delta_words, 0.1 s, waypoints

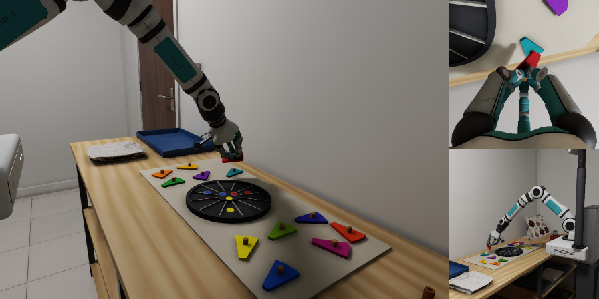R 38 283 926, 36 82 44, 36 -56 75, 8, tips 0 -12 146, 11 -4 147, 7 10 147, -7 10 147, -11 -3 147. Base. Camera 386, 1 28 96, 100 -3 0

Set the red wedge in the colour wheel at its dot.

R right 34 down 6 near 70 tipnear 11 ccw 15 tipright 1 close 8t500505497i491503495m495493495r505494496l509503495 B501501500
